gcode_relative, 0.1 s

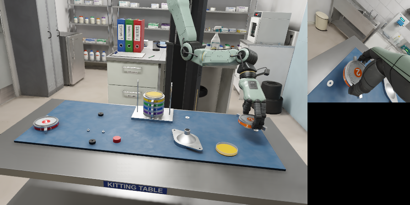R 356 600 92, 0 0 -100, 80 59 0, 93, tips 19 2 149, 31 114 150, 8 113 150, -13 51 67. Base. Camera 1317 778 510, -75 -53 -38, -59 81 4

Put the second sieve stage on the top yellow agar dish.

G91 G1 X0.3 Y-0.4 Z4.4 A0.0 B0.0 C0.0 S78.1
